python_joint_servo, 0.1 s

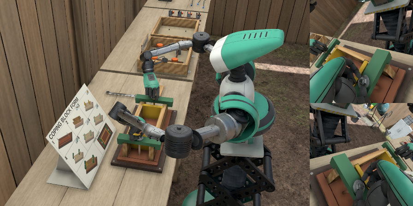R joints 107 54 -102 96 132 -79 -84, 440 -165 131, 0 0 -100, -50 87 0, 13, tips 17 27 107, 17 67 108, 7 43 74, -10 40 66, -21 39 59. L joints 114 53 -111 95 137 -78 -88, 443 175 131, -1 1 -100, 51 86 0, 12, tips 18 -28 106, 17 -67 108, 6 -44 74, -10 -40 66, -21 -39 60. Torso joints 247. Base. Camera 156 1352 1148, 15 -81 -56, -98 -20 3
right.servo_j([1.865, 0.946, -1.787, 1.674, 2.311, -1.384, -1.470])
right.gripper.move(0.013)
right.move_thumb(0.017, 0.027, 0.107)
right.move_index(0.017, 0.067, 0.108)
right.move_middle(0.007, 0.043, 0.074)
right.move_ring(-0.010, 0.040, 0.066)
right.move_little(-0.021, 0.039, 0.059)
left.servo_j([1.981, 0.925, -1.941, 1.650, 2.384, -1.367, -1.537])
left.gripper.move(0.012)
left.move_thumb(0.018, -0.028, 0.106)
left.move_index(0.017, -0.067, 0.108)
left.move_middle(0.006, -0.044, 0.074)
left.move_ring(-0.010, -0.040, 0.066)
left.move_little(-0.021, -0.039, 0.060)
torso.move(0.247)
base.move(0.000, 0.000, 0.000)

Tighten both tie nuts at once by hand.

right.servo_j([1.867, 0.943, -1.789, 1.674, 2.306, -1.385, -1.468])
right.move_index(0.018, 0.067, 0.107)
right.move_ring(-0.010, 0.040, 0.065)
left.servo_j([1.980, 0.924, -1.941, 1.647, 2.385, -1.368, -1.539])
left.gripper.move(0.013)
left.move_index(0.018, -0.067, 0.107)
left.move_middle(0.006, -0.044, 0.075)
left.move_little(-0.021, -0.039, 0.059)
